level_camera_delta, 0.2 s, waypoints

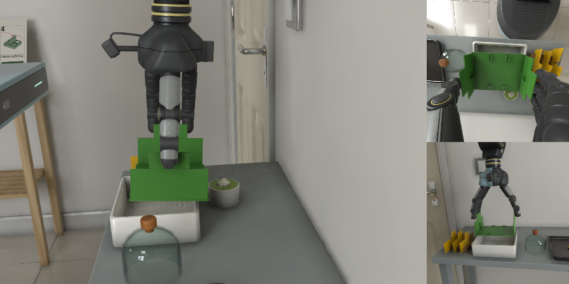R -79 232 732, -8 100 -2, -7 1 100, 151, tips 0 -88 177, 30 86 179, 0 86 178, -30 86 179. Camera 384, -1 32 95, 100 4 0

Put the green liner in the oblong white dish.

R495502503501500501485t500509503i500495501m500495502r500495502
